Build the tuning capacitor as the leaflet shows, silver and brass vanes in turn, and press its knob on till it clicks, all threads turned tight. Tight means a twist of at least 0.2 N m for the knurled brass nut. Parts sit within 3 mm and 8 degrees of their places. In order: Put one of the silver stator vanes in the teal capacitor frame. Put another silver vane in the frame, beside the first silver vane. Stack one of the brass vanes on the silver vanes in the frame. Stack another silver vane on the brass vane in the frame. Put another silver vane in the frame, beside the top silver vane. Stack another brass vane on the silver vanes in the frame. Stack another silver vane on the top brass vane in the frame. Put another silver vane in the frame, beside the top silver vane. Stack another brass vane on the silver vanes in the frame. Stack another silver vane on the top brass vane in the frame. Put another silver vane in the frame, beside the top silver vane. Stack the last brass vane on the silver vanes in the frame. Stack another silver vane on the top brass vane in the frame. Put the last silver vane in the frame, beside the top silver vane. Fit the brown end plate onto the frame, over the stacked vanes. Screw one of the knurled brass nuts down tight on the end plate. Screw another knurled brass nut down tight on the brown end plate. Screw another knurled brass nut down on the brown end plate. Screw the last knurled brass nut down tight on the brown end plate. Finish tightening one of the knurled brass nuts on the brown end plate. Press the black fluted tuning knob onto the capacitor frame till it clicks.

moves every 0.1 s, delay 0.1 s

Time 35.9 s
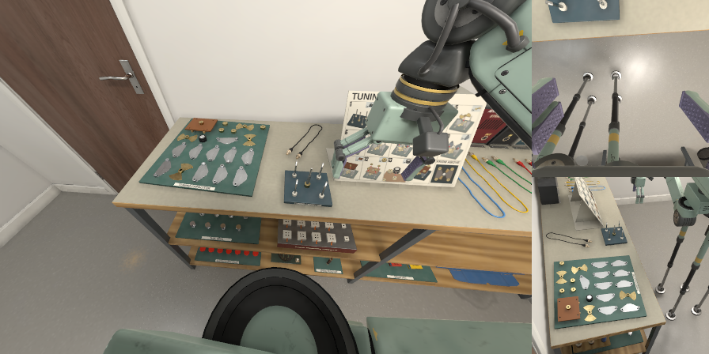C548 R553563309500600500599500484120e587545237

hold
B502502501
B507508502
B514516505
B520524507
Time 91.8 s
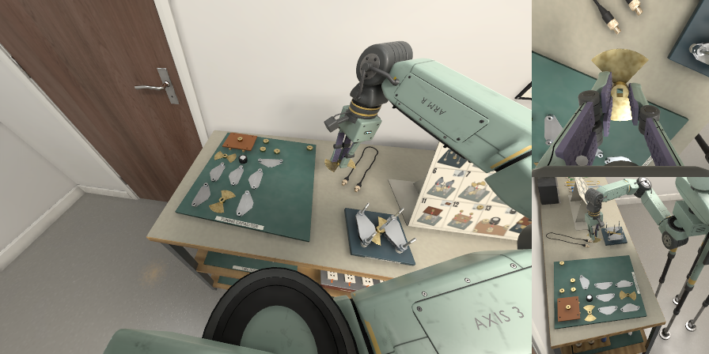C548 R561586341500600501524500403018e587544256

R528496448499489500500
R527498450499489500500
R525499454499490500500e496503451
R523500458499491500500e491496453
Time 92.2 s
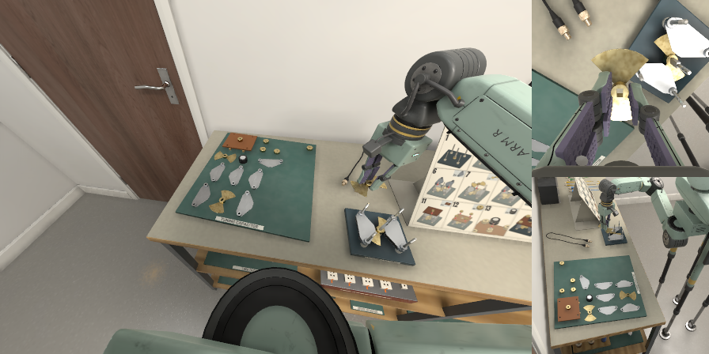C548 R572585319500600501540500408018e588548233

R519501464499493500500e492501461
R516503471499494500500e495508471
R512508479e494503477
R508512486e491493480
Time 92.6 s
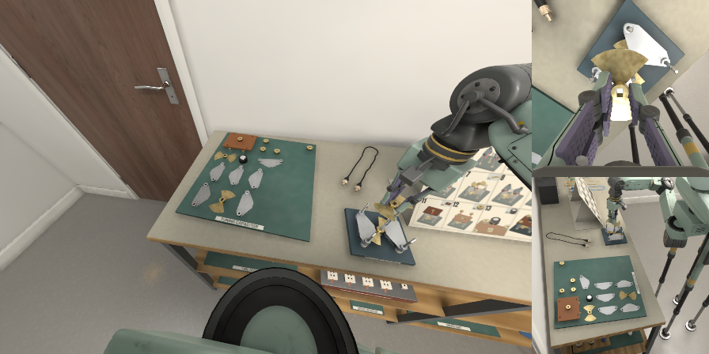C548 R579587306500600500548500412018e584549219

R503512493500500500500e494495488
R501510498e499502495
hold
R500501500
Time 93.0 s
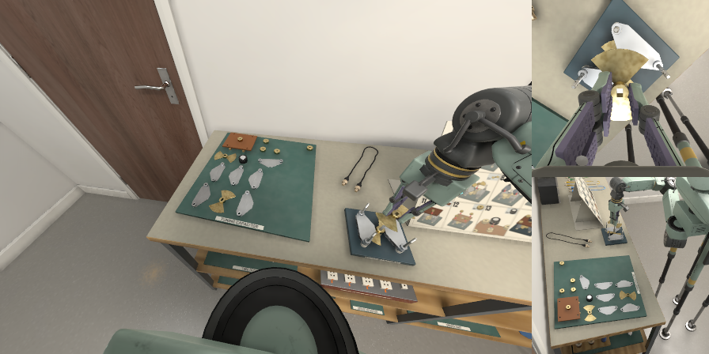C548 R580591304500600500548500412018e583548215

hold
hold
R500503500
R500506500
R500506500
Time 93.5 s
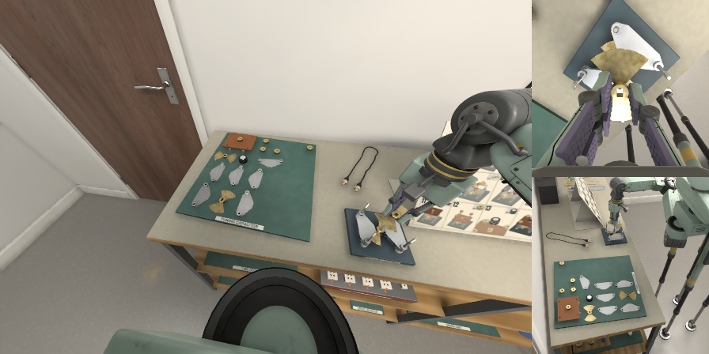C548 R580592304500600500548500412018e583549215

R500505500
R500503500
hold
hold
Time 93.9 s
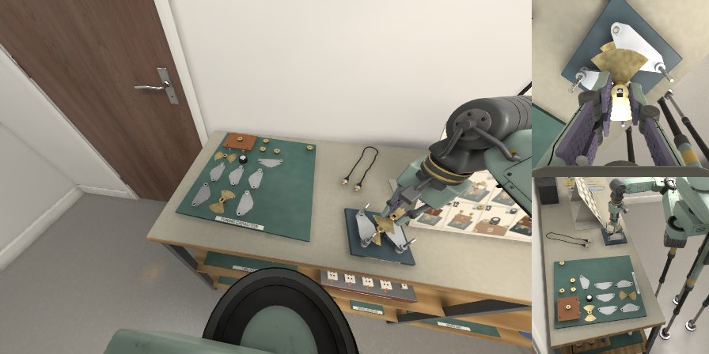C548 R580594304500600500548500412018e583550215

R500508500
R500516500
R500521500
R500522500
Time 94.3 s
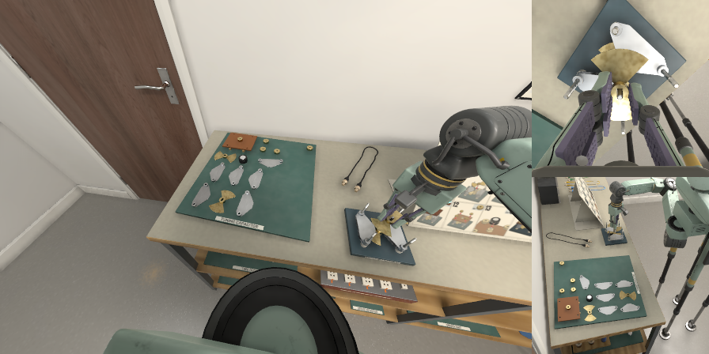C548 R580600304500600500548500412018e584552215

R500521500
R500517500
R500513500
R500509500
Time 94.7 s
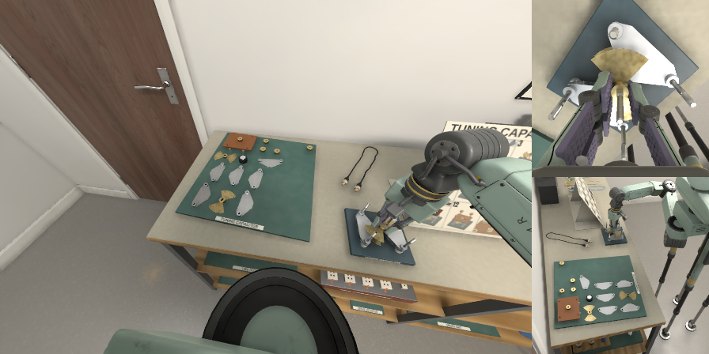C548 R580608304500600500548500412018e585556214

R500505500
hold
hold
R500501500500500500510
hold
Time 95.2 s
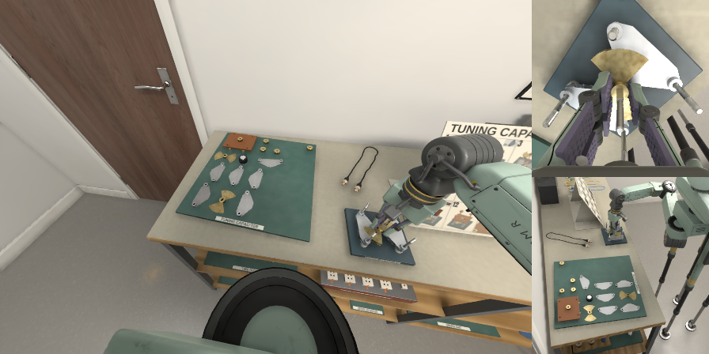C548 R580609304500600500548500412018e585557214

hold
hold
hold
hold
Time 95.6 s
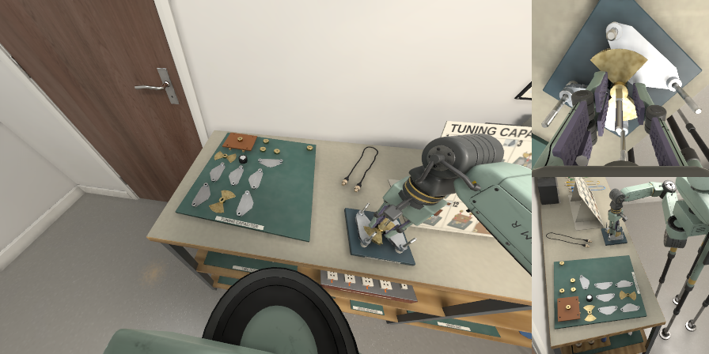C548 R580609304500600500548500412028e585557214

hold
hold
R500490500500500500540
R500478500500500500540
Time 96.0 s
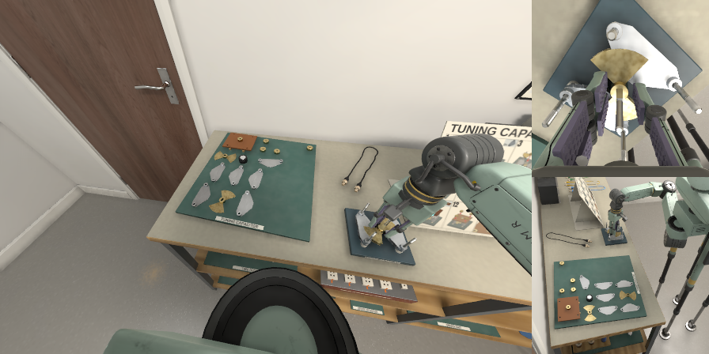C548 R580607304500600500548500412028e585556214

R500466500500500500540
R498461502500501500540e495478505
R485461509499504500540e496473513
R470469518499508500540e497471522
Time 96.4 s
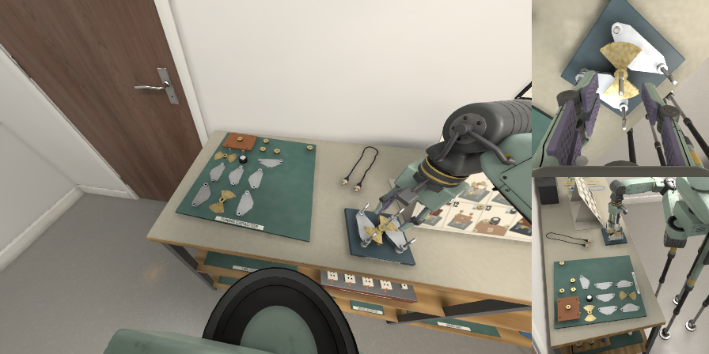C548 R577591306500600500545500411056e583547217

R458483526500511500540e502480531
R450495530500512501540e507492540
R448503531500512501534e509498546
R449507532500511500500e507499550
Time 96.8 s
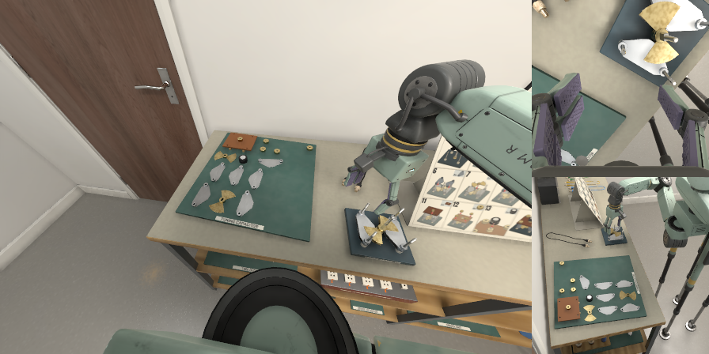C548 R557587318500600500529500404092e585541234

R449510531500511500500e502496551
R448513531500512501500e501503555
R449514530501512501500e500509557
R450516530501512501500e496512560
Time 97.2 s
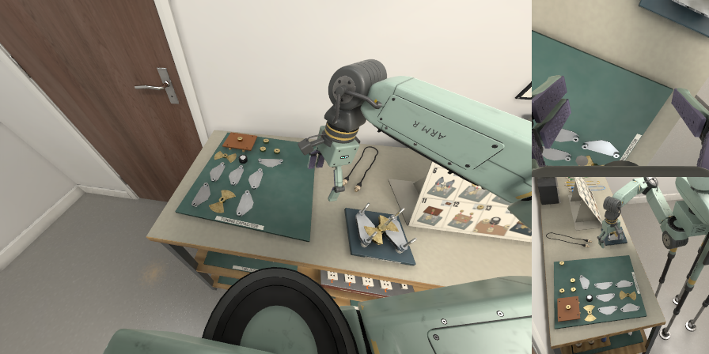C548 R535592332501600499511499401108e586542259

R450516530501511501500e488505557
R450516531501511500500e484510559
R453515529501511500500e481510555
R455515527501510501500
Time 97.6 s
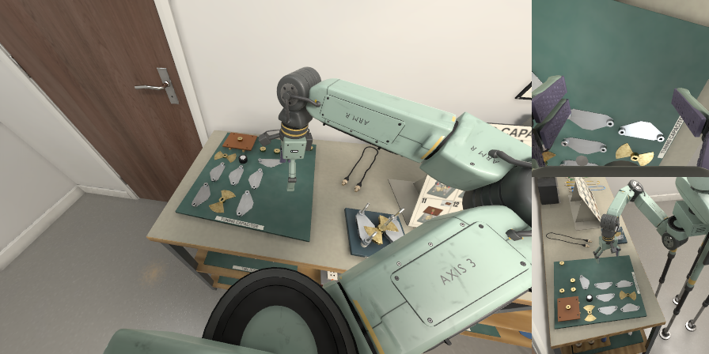C548 R514599345501600499494499400108e579545284

R461514524501509501500
R465513521501508501500
R472514518501507500500
R479515514501506500500
